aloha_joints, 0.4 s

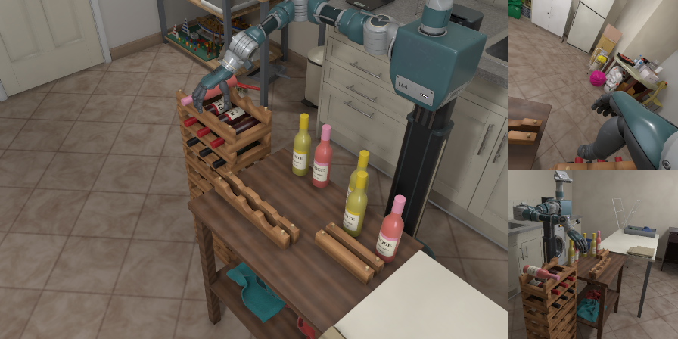R joints 76 90 -82 106 62 -46 50, 527 -448 260, 17 9 -98, 93 -34 13, 73, tips 15 3 125, 21 91 126, 4 91 125, -13 92 122, -28 93 108. Torso joints 729. Base. Camera 1253 636 1146, -48 -57 -67, -76 65 -1
[1.331, 1.577, -1.427, 1.846, 1.091, -0.797, 0.865, 0.76, 0.015, 0.003, 0.125, 0.021, 0.091, 0.126, 0.004, 0.091, 0.125, -0.013, 0.092, 0.122, -0.028, 0.093, 0.108, 0.729, 0.000, 0.000, 0.000]

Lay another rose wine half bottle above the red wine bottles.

[1.324, 1.548, -1.407, 1.755, 1.579, -0.685, 0.368, 0.77, 0.015, 0.003, 0.124, 0.021, 0.091, 0.126, 0.004, 0.091, 0.125, -0.013, 0.092, 0.122, -0.028, 0.093, 0.108, 0.729, 0.000, 0.000, 0.000]
